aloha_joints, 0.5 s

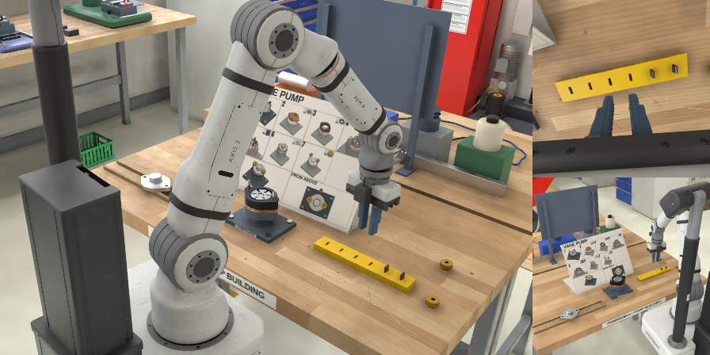R joints 11 17 119 0 44 -9, 490 -84 962, 0 0 -100, -4 -100 -1, 19. Torso joints 481. Base. Camera -474 -720 1675, 63 62 -47, 72 -70 3
[0.195, 0.295, 2.074, 0.008, 0.771, -0.165, 0.17, 0.481, 0.000, 0.000, 0.000]

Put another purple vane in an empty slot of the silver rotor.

[0.308, 0.452, 2.045, -0.006, 0.646, -0.401, 0.17, 0.481, 0.000, 0.000, 0.000]
